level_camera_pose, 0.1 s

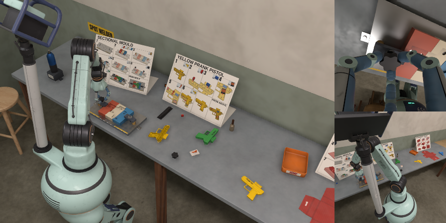R -398 1367 1565, 0 100 -2, 70 -1 -72, 29, tips 0 -24 146, 20 13 146, -17 12 146. Base. Camera 1444, 0 68 73, 100 0 0
R401842641500600498570499428029t500500500i500500500m500500500 B500500500

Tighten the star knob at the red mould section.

R400842641501600498540498408015t500506497i491493496m508494496
